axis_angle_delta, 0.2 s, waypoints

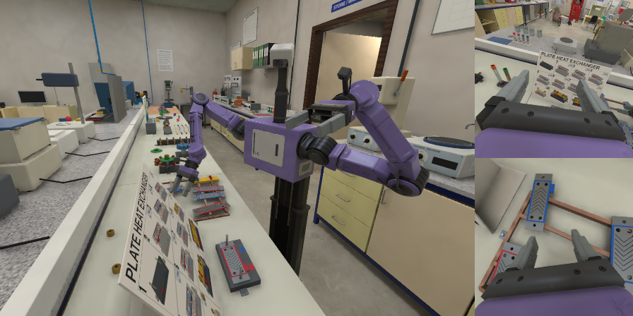R 491 -217 1013, 60 13 -79, 22 -98 0, 67. L 428 371 1411, 93 -18 -31, -21 -98 -4, 94. Base. Camera 887 649 1505, -62 -71 -33, -76 66 2

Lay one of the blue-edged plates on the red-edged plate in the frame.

right position: -0.2 -7.8 0.0; rotation: -0.03 0.05 -1.00 8.5
left position: 0.0 0.0 0.0; rotation: 0.51 0.49 0.70 0.1
base: 0.1 0.0 -0.1
